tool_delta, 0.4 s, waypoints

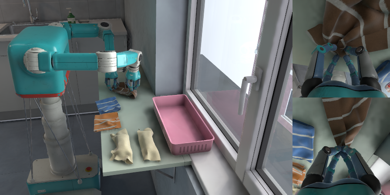R -89 695 1431, -9 99 14, 97 12 -20, 1, tips 0 -9 123, 7 0 125, 0 5 120, -8 0 125. L -227 752 1563, -1 100 0, 94 1 -35, 21, tips 0 18 124, 24 0 124, 0 -16 124, -17 0 124. Base. Camera 768, 0 47 88, 100 1 0

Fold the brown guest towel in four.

R500500500500500500499t500528478i460500462m500471473r539500463 L500499503501499500479t500491499i500500500m500509499r510500499 B500500500
